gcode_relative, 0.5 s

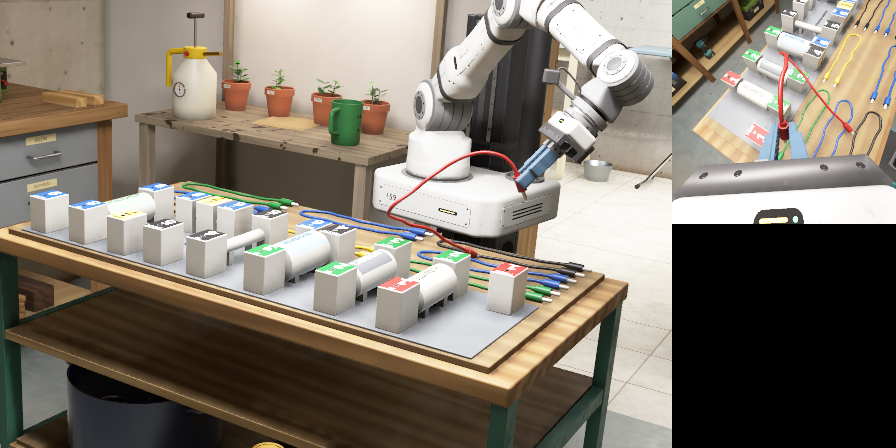R 507 480 1072, 47 -46 -76, -71 -70 -1, 13. Base. Camera 1876 1262 1424, -73 -63 -28, -66 75 6

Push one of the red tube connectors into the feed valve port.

G91 G1 X52.8 Y30.4 Z-42.1 A-12.2 B-11.2 C13.1 S0.1
